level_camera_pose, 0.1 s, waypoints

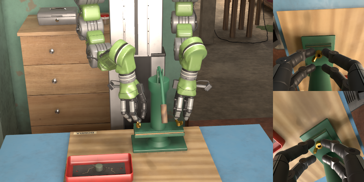R -9 732 1425, 18 98 2, 47 -10 88, 11, tips 19 -15 146, 18 13 146, -18 15 146, -18 -13 146. L 155 733 1439, -15 99 -1, 1 -1 -100, 12, tips 19 14 146, 18 -14 146, -18 -13 146, -18 15 146. Base. Camera 864, 0 40 91, 100 1 0
R498683606518598502547490588011t500500500i500500500m500500500r500500500 L539683610485599499501499400012t500500500i500500500m500500500r500500500 B500500500

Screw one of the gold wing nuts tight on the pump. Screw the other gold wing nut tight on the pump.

R498683606517599501454507589013t500499500i500502500r500498500 L539683610478598498582517445013t500501500i500499500m500499500 B501500500
